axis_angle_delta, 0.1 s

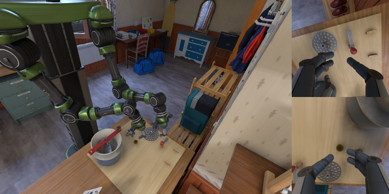R 511 87 893, -7 -3 -100, -96 -26 7, 32, tips 0 -25 145, 12 24 146, -12 24 146. L 616 182 932, -5 1 -100, 94 -33 -5, 32, tips 0 25 145, 12 -24 147, -12 -24 146. Base. Camera 868 -329 1654, -47 63 -62, 77 64 7

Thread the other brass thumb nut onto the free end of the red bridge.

right position: 0.0 0.0 -1.6; rotation: 0.71 -0.64 0.29 0.3; gripper: 3.2; thumb: 0.0 0.0 0.0; index: 0.0 0.0 0.0; middle: 0.0 0.0 0.0
left position: 0.0 0.0 0.0; gripper: 3.2; thumb: 0.0 0.0 0.0; index: 0.0 0.0 0.0; middle: 0.0 0.0 0.0
base: 0.0 0.0 0.0
